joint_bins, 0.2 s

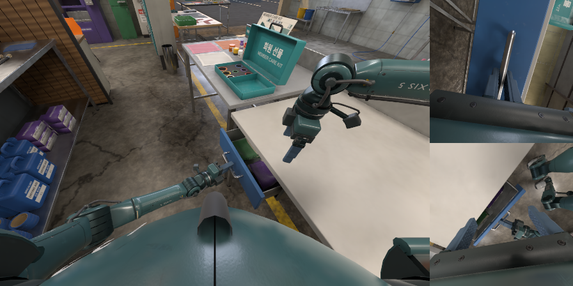R joints 111 55 -110 118 -81 80 -12, 401 -217 980, 2 3 -100, -95 31 -1, 98. L joints 29 18 -73 69 -138 -14 -98, 491 -70 733, 59 -79 -17, 6 -16 98, 12. Torso joints 386. Base. Head 0 48. Camera 107 1 1312, 67 0 -74, 0 -100 0

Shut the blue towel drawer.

132 143 129 136 128 137 106 239 133 113 126 112 128 128 129 1 128 128 128 128 128 128
